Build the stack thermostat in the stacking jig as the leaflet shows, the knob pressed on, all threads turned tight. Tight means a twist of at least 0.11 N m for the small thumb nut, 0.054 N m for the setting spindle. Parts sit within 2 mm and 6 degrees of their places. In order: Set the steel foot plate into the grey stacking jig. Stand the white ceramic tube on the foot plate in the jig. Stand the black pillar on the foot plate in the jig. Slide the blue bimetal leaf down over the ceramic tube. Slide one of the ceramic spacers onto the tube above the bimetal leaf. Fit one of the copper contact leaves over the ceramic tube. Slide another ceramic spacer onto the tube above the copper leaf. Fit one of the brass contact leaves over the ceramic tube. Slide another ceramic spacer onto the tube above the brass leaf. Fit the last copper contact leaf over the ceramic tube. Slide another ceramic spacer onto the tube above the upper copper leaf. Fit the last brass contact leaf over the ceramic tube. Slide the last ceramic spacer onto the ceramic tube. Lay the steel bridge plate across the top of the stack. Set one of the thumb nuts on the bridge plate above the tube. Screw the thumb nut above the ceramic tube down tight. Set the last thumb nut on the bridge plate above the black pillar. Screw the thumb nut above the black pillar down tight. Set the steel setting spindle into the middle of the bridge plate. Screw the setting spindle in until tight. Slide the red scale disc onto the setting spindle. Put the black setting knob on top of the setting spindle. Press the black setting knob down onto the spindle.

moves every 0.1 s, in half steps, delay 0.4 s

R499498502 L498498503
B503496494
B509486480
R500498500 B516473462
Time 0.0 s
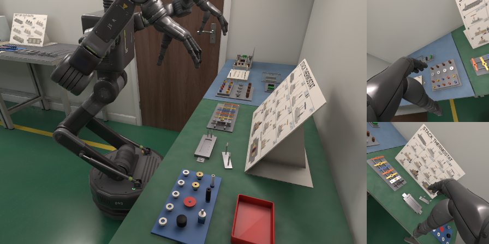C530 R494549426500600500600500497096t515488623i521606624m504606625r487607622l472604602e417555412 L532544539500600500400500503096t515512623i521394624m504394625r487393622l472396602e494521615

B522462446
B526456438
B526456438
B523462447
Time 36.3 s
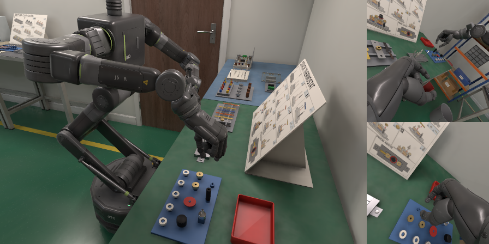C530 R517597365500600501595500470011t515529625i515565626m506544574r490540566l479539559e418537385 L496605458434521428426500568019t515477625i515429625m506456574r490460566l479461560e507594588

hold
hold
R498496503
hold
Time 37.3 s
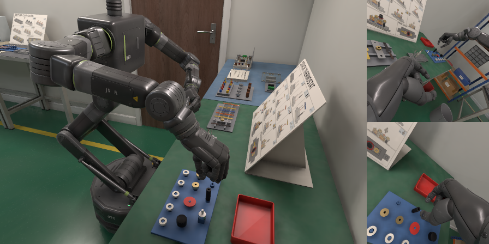C530 R516599353500600500595500470011t515529625i515565626m506544574r490540566l479539559e420539385 L496605459434521428426500568019t515477625i515429625m506456574r490460566l479461560e506594588

R498526503
R498516503
R499508504t500506500i500494500
R500504503
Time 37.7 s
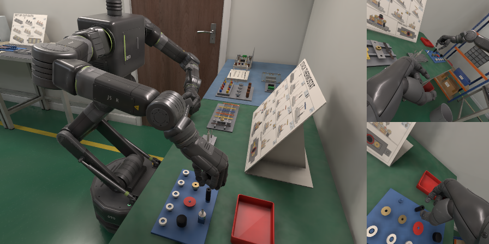C530 R516607353500600500595500470011t515529625i515565626m506544574r490540566l479539559e421541385 L496605458434521428426500568019t515477625i515429625m506456574r490460566l479461560e506594588

Rt500506500i501493500
Rt500505500i501493500
Rt500502499i500497499
Rt501505498i501495498m500499498r500500498l500500499
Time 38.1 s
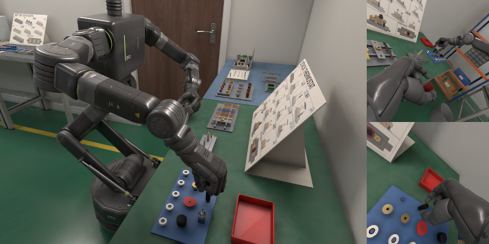C530 R516610353500600500595500470007t515531625i515562626m506544574r490540566l479539559e422542385 L496605459434521428426500568019t515477625i515429625m506456574r490460566l479461560e506594588

Rm500500497r500500497l500500498
Rt500508498i501493498m500500497r500500497l501500497
Rt500507499m500500497r500500497
R498496503
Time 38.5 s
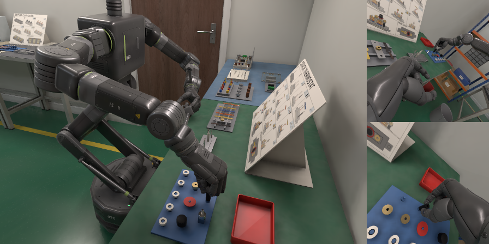C530 R516611353500600500595500470003t515534625i516558626m506544574r490540566l479539559e422542385 L496605459434521428426500568019t515477625i515429625m506456574r490460566l479461560e506594588

R498492503m500500498r500501498l500501499
R499488502
R499478502
R499472502
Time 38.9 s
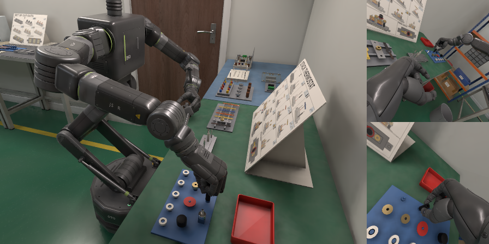C530 R516611353500600500595500470001t515535625i516558626m507544570r490540562l479539556e422542385 L496605459434521428426500568019t515477625i515429625m506456574r490460566l479461560e506594588

R498466503e498486499
R498466503
R498472503
R498484503
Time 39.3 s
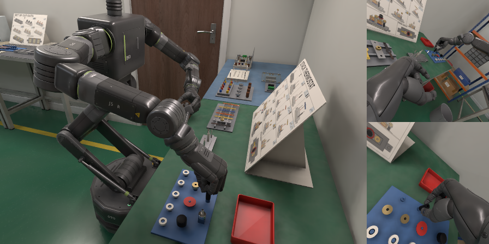C530 R516609353500600500595500470001t515535625i516558626m507544569r490541561l479540555e421542385 L496605458434521428426500568019t515477625i515429625m506456574r490460566l479461560e506594588

hold
hold
hold
R499490514
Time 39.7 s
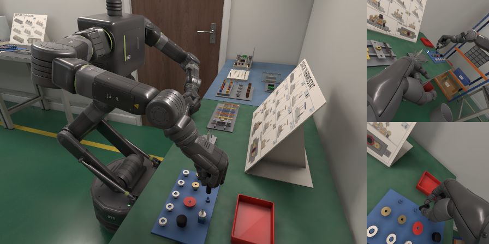C530 R516603353500600500595500470001t515535625i516558626m507544569r490541561l479540555e420540385 L496605459434521428426500568019t515477625i515429625m506456574r490460566l479461560e506594588

R501482530
R501466557
R499456583
R500454609
R500462626e487486501
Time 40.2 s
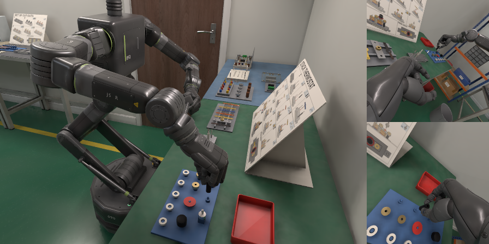C530 R516602354500600500595500470001t515535625i516558626m507544569r490541561l479540555e419539385 L496605458434521428426500568019t515477625i515429625m506456574r490460566l479461560e506594588

R501474636502500501500e496484502
R501482639e508482503
R501488632
R501490622
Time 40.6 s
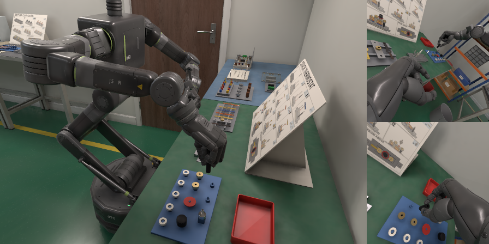C530 R516595370500600500595499470001t515535625i516558626m507544569r490541561l479540555e415537385 L495605459434521428426500568019t515477625i515429625m506456574r490460566l479461560e506594588

R501496594
R500504569
R499514536
R499520519
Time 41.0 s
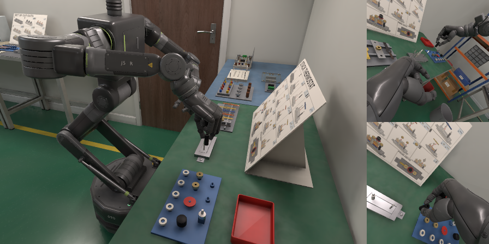C530 R517592395500600500595500470001t515535625i516558626m507544569r490541561l479540555e418534385 L496605459434521428426500568019t515477625i515429625m506456574r490460566l479461560e506594588

R499522504
R499518502
R499512502
R499504502
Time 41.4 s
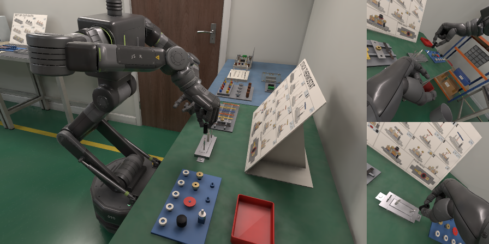C530 R517594407500600500595500469001t515535625i516558626m507544569r490541561l479540555e421534385 L496605459434521428426500568019t515477625i515429625m506456574r490460566l479461560e506594588

R499498502t502507498
hold
hold
hold
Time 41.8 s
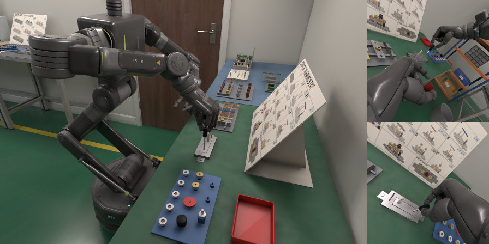C530 R517598407500600500595500470001t515535625i516558626m507544569r490541561l479540555e421535385 L496605458434521428426500568019t515477625i515429625m506456574r490460566l479461560e506594588

R499498502
R499502502
R498506503
R498510503
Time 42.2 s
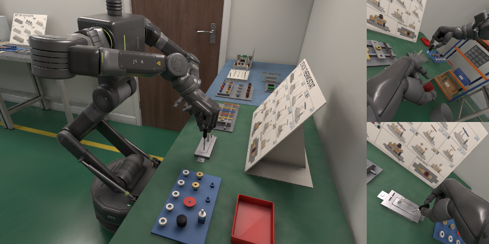C530 R517598407500600500595500470001t516535625i516558626m507544569r490541561l479540555e421535385 L496605459434521428426500568019t515477625i515429625m506456574r490460566l479461560e506594588

R498510503
R499506502
hold
hold
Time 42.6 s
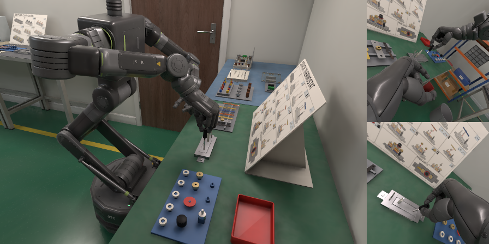C530 R517599407500600500595500470001t516535625i516558626m507544569r490541561l479540555e421535385 L496605459434521428426500568019t515477625i515429625m506456574r490460566l479461560e506594588

Rt500506498
hold
R499502502
R499512502e504496501
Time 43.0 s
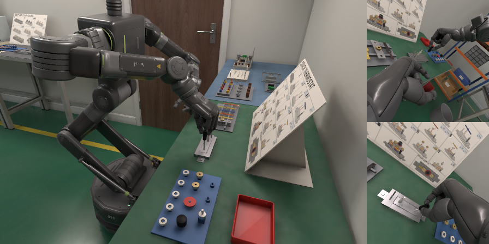C530 R517600407500600500595500470001t516535625i516558626m507544569r490541561l479540555e422536385 L496605459434521428426500568019t515477625i515429625m506456574r490460566l479461560e506594588

R498524503
R499530504
R498536503
R499534502
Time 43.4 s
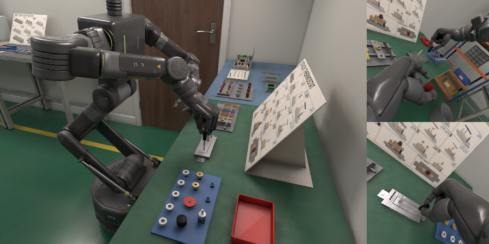C530 R517600407500600500595500470001t516535625i516558626m507544569r490541561l479540555e422536385 L496605459434521428426500568019t515477625i515429625m506456574r490460566l479461560e506594588

R499528502
R499518502
R500508503t500503499i501497499
Rt500501500i500499500
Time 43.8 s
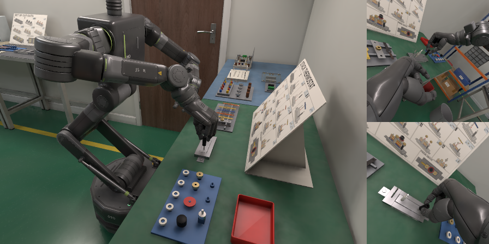C530 R517608407500600500595500470001t516535625i516558626m507544569r490541561l479540555e423537385 L496605459434521428426500568019t515477625i515429625m506456574r490460566l479461560e507594588

Rt500499500i500501500
R498496503t500498500i499502500
R498492503t500498500i499502500
R499484502t500497500i499503500
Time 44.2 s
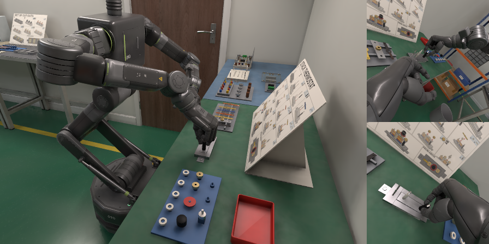C530 R517611407500600500595500470002t516534625i516558626m507544569r490541561l479540555e424538385 L496605459434521428426500568019t515477625i515429625m506456574r490460566l479461560e507594588

R499468502t500494500i500507500m500500502r500500502l500500502
R499450502i500506499r500499503l500499502
R498442503t500497499m500500502r500499503l500499503
R498448503m500500502l500500502
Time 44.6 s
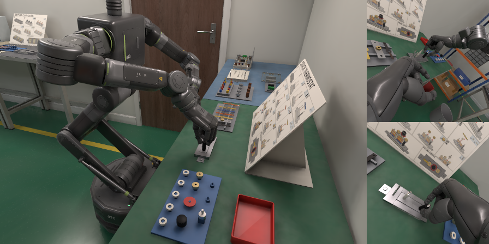C530 R517610407500600500595500470006t516531625i515561626m507544569r490541561l479540555e424538385 L496605459434521428426500568019t515477625i515429625m506456574r490460566l479461560e507594588

R499464502m500500502r500500502l500500502
Rm500500502
R499492502
Rm499500502
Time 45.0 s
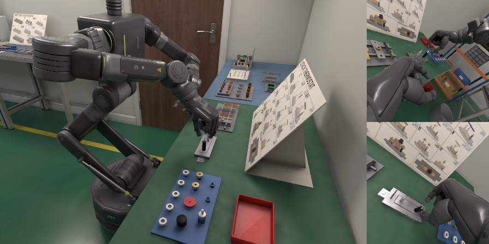C530 R517602407500600500595500470013t515527624i515566625m507544571r491540564l479539558e422536385 L496605459434521428426500568019t515477625i515429625m506456574r490460566l479461560e507594588

hold
Rm500500501
Rt499496501i499505501
Rt499484502i499518502
Rt499471501i499527501
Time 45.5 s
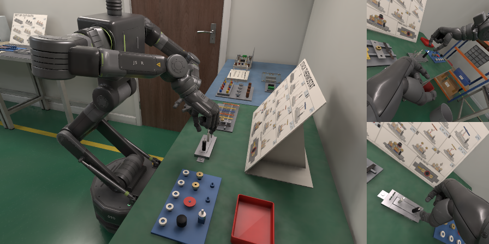C530 R517598407500600500595500470013t516527624i515567625m506544574r491540565l478539560e421535385 L496605459434521428426500568019t515477625i515429625m506456574r490460566l479461560e507594588

Rt500468498i500528498
Rt501477497i501520496
hold
hold
hold
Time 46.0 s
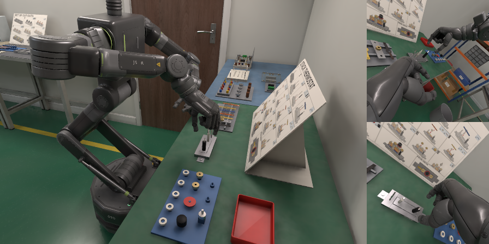C530 R517598407500600500595500470048t514505626i514591627m506544574r491540565l478539560e421535385 L496605459434521428426500568019t515477625i515429625m506456574r490460566l479461560e507594588

hold
hold
R505498511498498499500t500505501i500489502
R508498523498492499500t500510501i500483499e515490506
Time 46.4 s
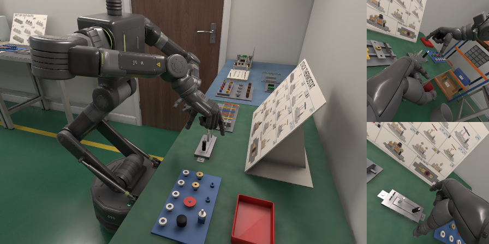C530 R517599407500600500595500470072t515488623i515605623m506544574r491540565l478539560e421535385 L496605459434521428426500568019t515477625i515429625m506456574r490460566l479461560e507594588

R517496544500484500500t500513501i500484495
R524496562500476500500t500512498i500487487
R533496581500466500500t500511492i501488485
R538498591500458500500t500513484i501490490
R539496592500454500500t500510485i501490496e562488517
R538496591500450500500t500510490i501490499e562488520
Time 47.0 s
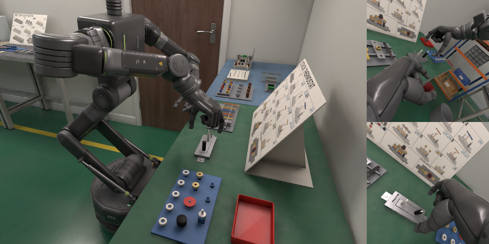C530 R519598412500600500597500476050t516500624i515586621m506544574r491540565l478539560e426534386 L496605458434521428426500568019t515477625i515429625m506456574r490460566l479461560e507593588

R536496587500450500500t501511496e560488523
R534496583501452498500t502510499i501495500e557492524
R533496581501452498500t501509500i500496500
R531496579501450498500i500497500
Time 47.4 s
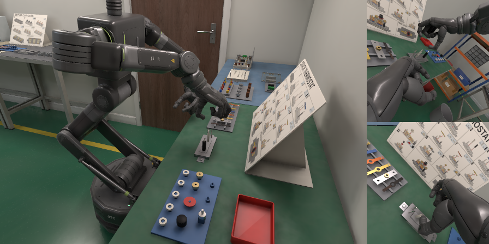C530 R527598428500600500600500503027t516516608i517571608m506544574r491540565l478539560e438531390 L496605459434521428426500568019t515477625i515429625m506456574r490460566l479461560e507593588

R533496578500450500500t499497500
R533496581500450500500t500497499i501497499m500500498r499500499l501500498
R531498579500452500500t500502500i500499500m499500500r499500501l501500500
R533498581501452498500t501504500m500500501r500500501
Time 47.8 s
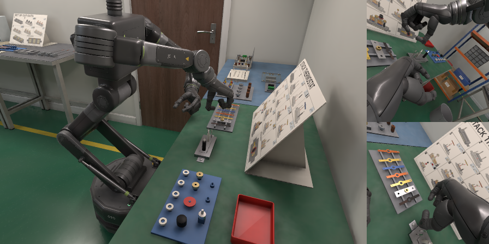C530 R534598444500600500594500535011t517528607i518564608m506544574r491540565l478539560e448531395 L496605459434521428426500568019t515477625i515429625m506456574r490460566l479461560e506594588

R533496581500452497500t501504500i500501500l500500501e565524550
R535496582500452497500t500501499i500498499m500500499r500500499l500500499e565522557
R533498581498456499500t500501500i500501500m499500500r500501500l500500501
R529500573500462500500i500501500m500500501r500500501l500500501
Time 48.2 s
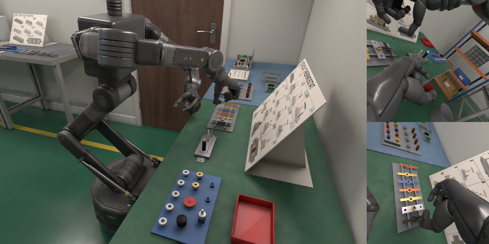C530 R540598457499600500580500560011t517527606i518562607m506544573r490540565l479539559e458534400 L496605459434521428426500568019t515477625i515429625m506456574r490460566l479461560e506594588

R520506554500470500500m500500501r500500501
R513514534501476498500
R505532514501480498500l500500499
R501548506500480500500
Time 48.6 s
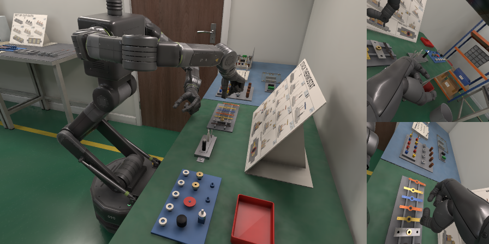C530 R547598474500600500555500583008t517531606i518563607m506544574r490540566l479539560e473540413 L496605459434521428426500568019t515477625i515429625m506456574r490460566l479461560e506593588

R499548502500482500500
R499532502500488500500
R497516500
R497504500498498499500
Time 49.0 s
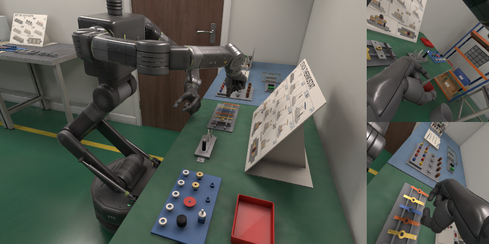C530 R550601480500600500542500591008t518531606i518563608m506544575r490540566l479539560e476544417 L496605459434521428426500568019t515477625i515429625m506456574r490460566l479461560e506594588

hold
hold
hold
hold
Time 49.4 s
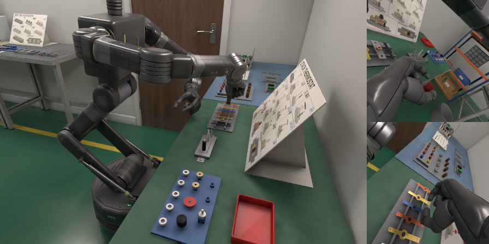C530 R550608480500600500534500594008t518531606i518563608m506544575r490540566l478539559e478550419 L496605459434521428426500568019t515477625i515429625m506456574r490460566l479461560e506594588

hold
R498498499
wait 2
R498508499e502500501
R498520499e503508502
R500534500e502516504
R500540500e501524506
R497538500e501522506
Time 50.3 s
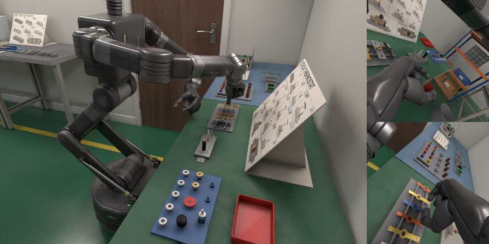C530 R550608480500600500534500594008t518531606i518563608m506544575r490540566l478539559e478549419 L496605459434521428426500568019t515477625i515429625m506456574r490460566l479461560e506594588

R497532500e499520504
R499522502e501514506
R500514500t500503500i500498500
R497506500t500505500i500495500
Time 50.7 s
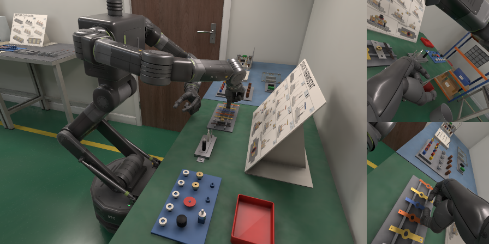C530 R550614480500600500534500594008t518531606i518563608m506544575r490540566l478539559e478552420 L496605459434521428426500568019t515477625i515429625m506456574r490460566l479461560e506595588

R497502500
R497500500i501495500
Ri501495500
Rt500501500i501495500
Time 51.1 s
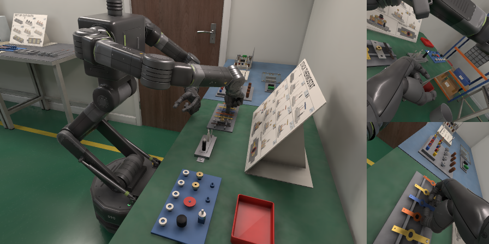C530 R550620479500600500534500594006t518532606i518562608m506544575r490540566l478539559e478555421 L496605459434521428426500568019t515477625i515429625m506456574r490460566l479461560e506594588

Rt500502500i500495500
Rt500500499i500499499m500500499r500500499
Ri500499498m500500497r500500497l501500498
Rm500500497
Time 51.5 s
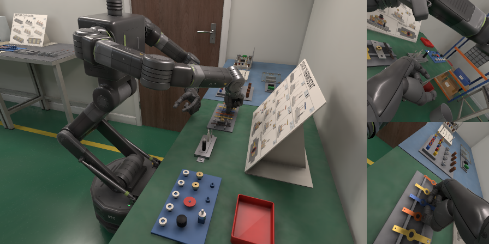C530 R550620479500600500534500594000t518536606i519557608m506543574r490540566l478539559e478555421 L496605459434521428426500568019t515477625i515429625m506456574r490460566l479461560e506594588

Rt500502499i500498499m500500497r500500497l501500497
R499492502m500500497r500500497
R499484502r500501498l500501498
R499474502m500500498
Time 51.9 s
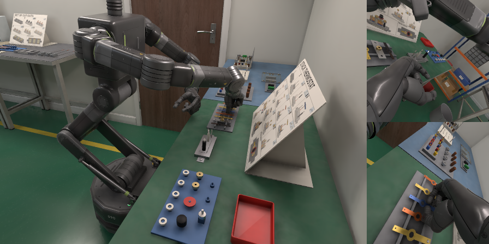C530 R550620479500600500534500594000t517535606i519555607m506544572r490540564l479539558e478555421 L496605459434521428426500568019t515477625i515429625m506456574r490460566l479461560e506594588

R497468500r500501499
R498466499
R498470499
R499480502
